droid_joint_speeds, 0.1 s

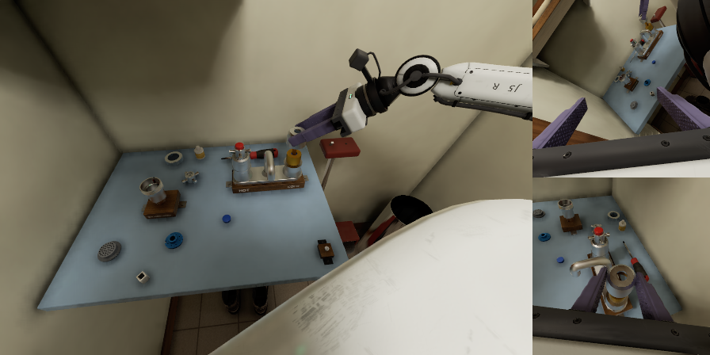R joints 44 97 -48 119 -68 38 -25, 477 -329 182, 58 47 -66, 63 -78 0, 51. L joints -10 39 100 141 -43 110 -43, 205 315 331, 70 -60 -38, -68 -42 -60, 128. Torso joints 350. Base. Head -30 48. Camera 139 -39 498, 58 -33 -74, -50 -87 0

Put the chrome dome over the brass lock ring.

[0.00, 0.01, -0.01, -0.01, 0.02, -0.01, -0.03, 0.70, 0.00, 0.00, 0.01, 0.00, 0.00, 0.00, 0.00, 0.00, 0.000, 0.000, 0.000, 0.00, 0.00, 0.00]
